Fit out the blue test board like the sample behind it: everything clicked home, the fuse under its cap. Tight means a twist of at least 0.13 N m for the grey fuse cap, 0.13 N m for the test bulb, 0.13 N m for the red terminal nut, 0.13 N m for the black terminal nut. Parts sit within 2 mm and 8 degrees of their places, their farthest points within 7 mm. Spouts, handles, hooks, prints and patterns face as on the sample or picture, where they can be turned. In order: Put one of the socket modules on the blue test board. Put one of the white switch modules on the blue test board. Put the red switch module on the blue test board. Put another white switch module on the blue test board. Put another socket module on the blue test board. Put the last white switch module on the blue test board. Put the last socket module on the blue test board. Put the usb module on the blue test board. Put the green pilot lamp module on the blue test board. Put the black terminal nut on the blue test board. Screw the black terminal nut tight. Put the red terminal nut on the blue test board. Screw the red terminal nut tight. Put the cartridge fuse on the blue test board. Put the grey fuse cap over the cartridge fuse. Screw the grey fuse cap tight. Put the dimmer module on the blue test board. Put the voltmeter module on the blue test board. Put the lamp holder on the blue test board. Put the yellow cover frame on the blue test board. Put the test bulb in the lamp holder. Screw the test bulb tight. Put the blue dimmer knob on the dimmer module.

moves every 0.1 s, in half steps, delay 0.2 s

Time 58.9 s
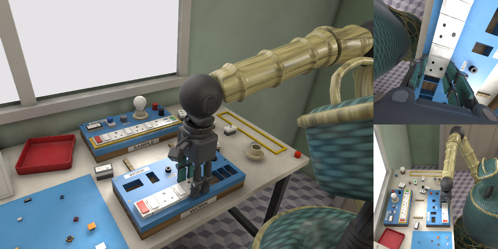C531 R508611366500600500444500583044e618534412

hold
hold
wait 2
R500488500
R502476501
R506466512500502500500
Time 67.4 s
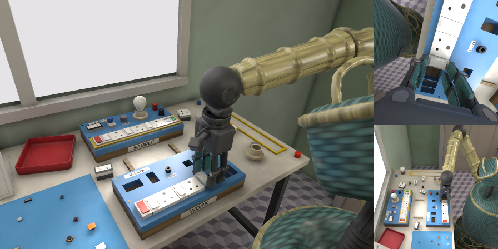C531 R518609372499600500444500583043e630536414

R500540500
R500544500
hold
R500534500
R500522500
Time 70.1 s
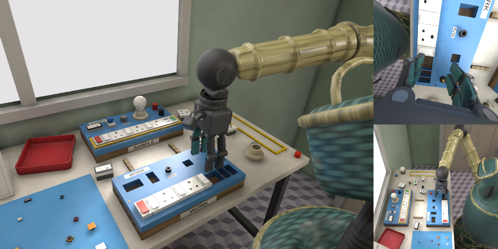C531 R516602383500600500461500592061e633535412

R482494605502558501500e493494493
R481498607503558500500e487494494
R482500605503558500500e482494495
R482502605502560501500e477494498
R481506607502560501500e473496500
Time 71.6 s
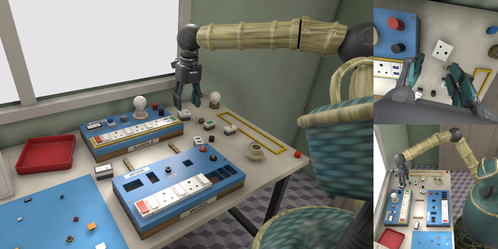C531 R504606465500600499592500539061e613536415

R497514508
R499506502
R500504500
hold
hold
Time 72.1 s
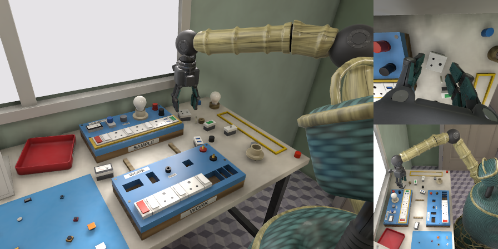C531 R503612471500600500596500528061e610538417

hold
hold
R500506500
R500512500
R500518500
R498518499
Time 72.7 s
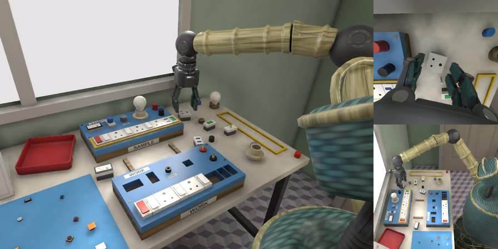C531 R503613471500600500596500528061e610538417

R498518499
R498518499
R500514500
R500508500
hold
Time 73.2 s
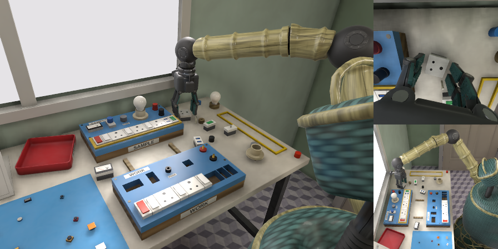C531 R503618471500600500596500528061e610539418

hold
R500500500500500500474
hold
hold
hold
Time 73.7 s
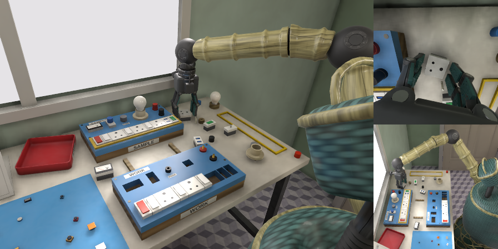C531 R503618471500600500596500528056e610539418

hold
hold
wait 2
R500486500
R501470498
R501456496e505494493
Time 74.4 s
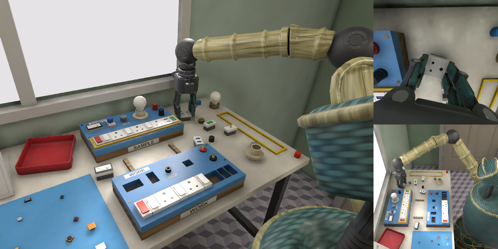C531 R503618471500600500596500528044e610539418

R501448491500496500500
R506452467498482499500
R511456439500466500500
R518464415500452500500e549484483
R524470404498446499500e555488488
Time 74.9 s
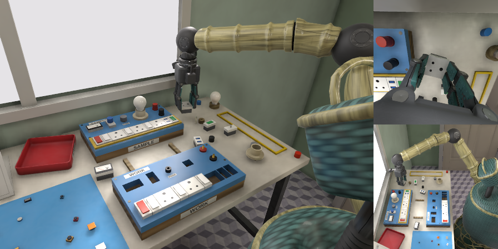C531 R504608468500600500594500534044e612537415

R524476397498442499500e554492489
R522478393498438499500e551494490
R524482390498436499500e549498493
R524486390498438499500e544500497
R524488390497438500500e540504499
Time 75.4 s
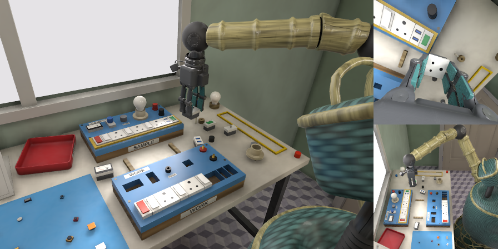C531 R509600442500600501566499575044e625533411

R524490390496436499500e534506500
R524494390497436498500e528506502
R524496390498436499500e524506505
R524498390498438499500e518508505
R526500391498438499500e513508506
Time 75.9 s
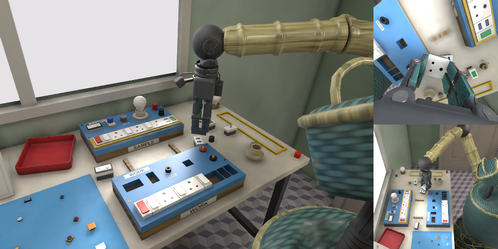C531 R515597412500600501513499599044e636533409

R521506397498440499500e506508509
R520510406498446499500e499508512
R515520423497456498500
R513526440496466499500
R507528466497480500500
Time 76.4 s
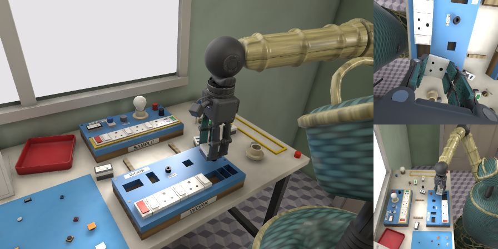C531 R521597384500600502458498591044e639535410

R504526488
R498518499
R497510500
hold
hold
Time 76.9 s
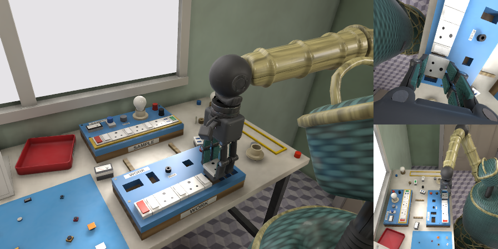C531 R523604376500600500444500583044e637536412

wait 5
R500506500
R500510500
R500510500
R500508500
R500508500
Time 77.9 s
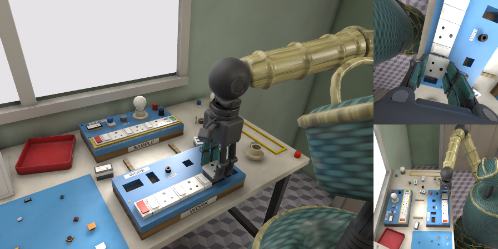C531 R523605376500600500444500583044e637536413

R500510500
R500514500e496508509
R500518500
R500518500
R500518500
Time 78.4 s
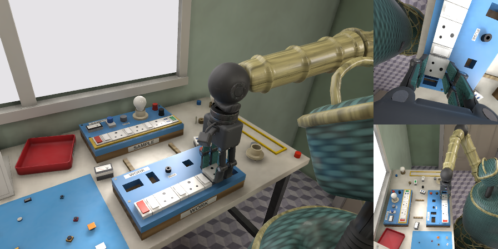C531 R523608376500600501444499583044e637537414

R500520500
R500526500
R500534500
R500538500
R500538500
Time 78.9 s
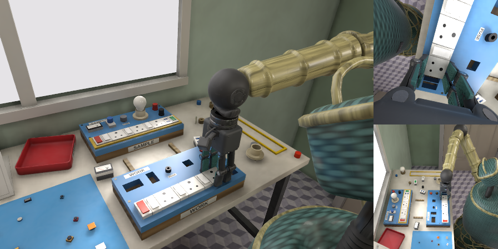C531 R523611376499600500444499583044e636537415

R500536500
R500522500
R500510500
R500502500
R500496500e498502503
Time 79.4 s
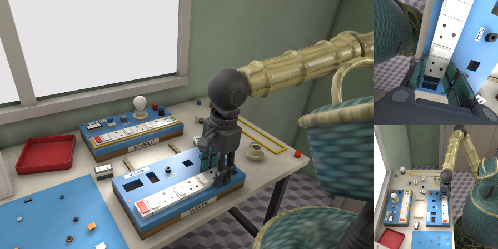C531 R523611376499600500444500583044e636537414

Re497500505
R500494500
hold
hold
R500496500501500498510
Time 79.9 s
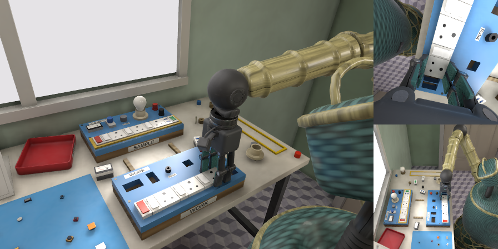C531 R523611376499600500444500583044e636538415

R500498500
R500500500
hold
hold
hold
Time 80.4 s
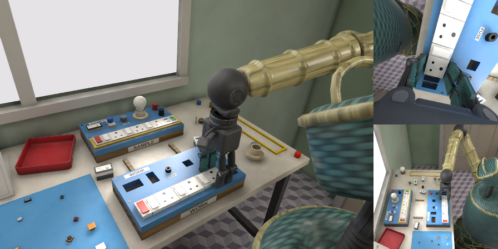C531 R523611376500600500444500583054e636537415

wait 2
R501488498
R500476500
R498466513500502500500
R495462531500506500500
R494464554500512500500e514508505
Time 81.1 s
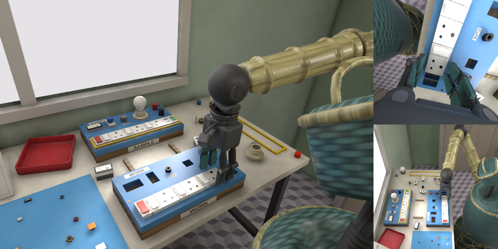C531 R523607376500600500444500583054e636537414

R493472573500516500500e512514511
R491484589500520500500e510514514
R491492596500520500500e507514515
R488498600500522500500e504514515
R488506600501522498500e498516516
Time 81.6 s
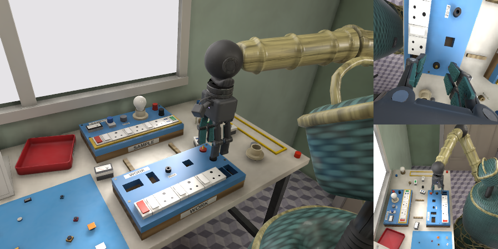C531 R521600395500600500456500590054e640539415

R490514594503520500500e496516517
R492520585502518501500e496516517
R493526569502516501500e496516517
R493532551503512500500
R495530528
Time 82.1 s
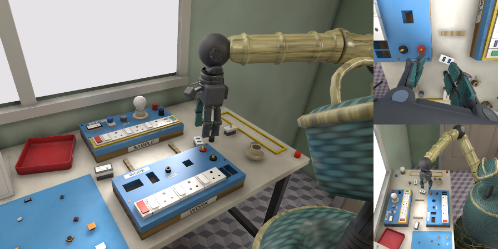C531 R519603420500600499473501596054e640544420

R498522513502502501500
R499514504
R499508502
hold
hold
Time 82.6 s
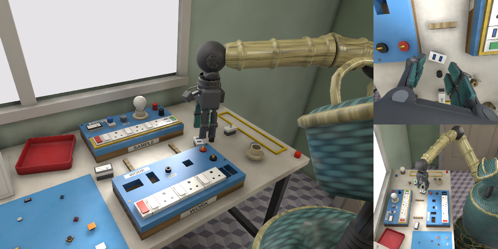C531 R519609426500600500478500597054e639546423

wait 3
R500506500
R500514500
R500522500
R498528499
R500530497e498510510
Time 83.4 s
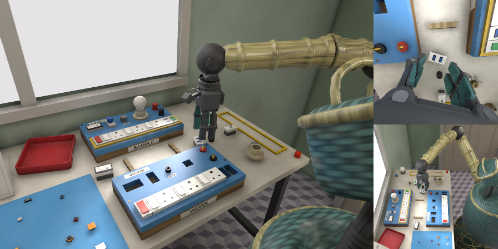C531 R518611426500600500478500597054e639546423

R501528498e499512512
R500520500
R500510500
hold
hold
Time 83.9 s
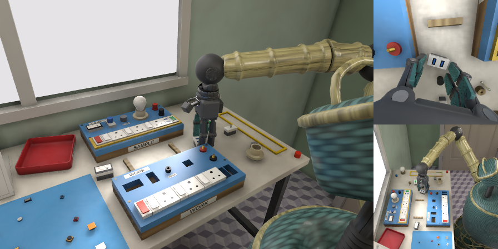C531 R518618425500600500477500597054e639549425

R500500500500502500481
hold
hold
hold
R498500499
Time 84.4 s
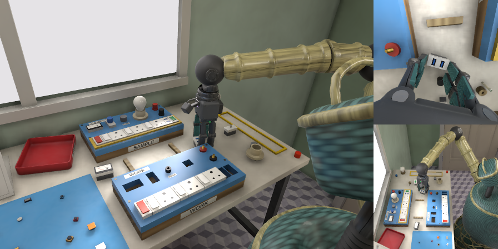C531 R519618425500600500478500598044e639549425

hold
hold
hold
R500486500
R500470500
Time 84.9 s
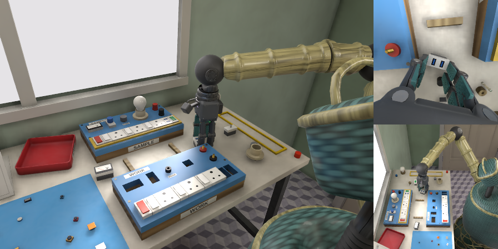C531 R518618425500600500478500598043e638548425

R500450497
R502436494500498500500e503486485
R508430474500492500500e510484483
R517434451500486500500e516480477
R526446425501482498500e521480473
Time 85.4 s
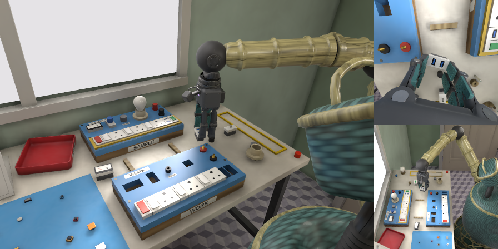C531 R519607424500600500477500597043e639546422

R529462410500478497500e525484476
R532480405498476499500e524488480
R534492404498476499500e524490483
R532506405498478499500e522494486
R529514413498480499500e517496490
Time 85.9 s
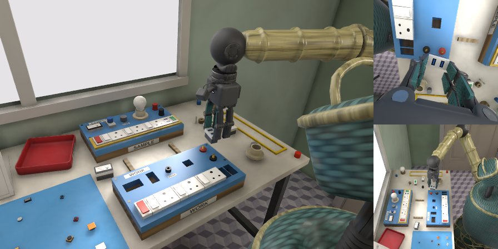C531 R526596402500600501459499591043e645541416

R525524430498482499500
R518530447497486500500
R509532470497492500500
R504526488
R500516497
